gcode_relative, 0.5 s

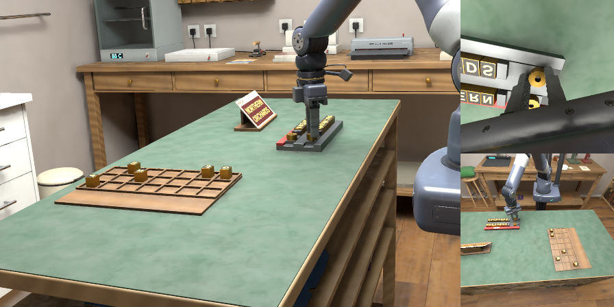R 474 -240 905, -1 0 -100, -55 83 1, 24. Base. Camera 13 1096 1243, 45 -86 -26, -89 -45 -6

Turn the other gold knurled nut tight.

G91 G1 X-0.2 Y0.4 Z-0.1 A-0.3 B0.0 C-59.6 S0.0
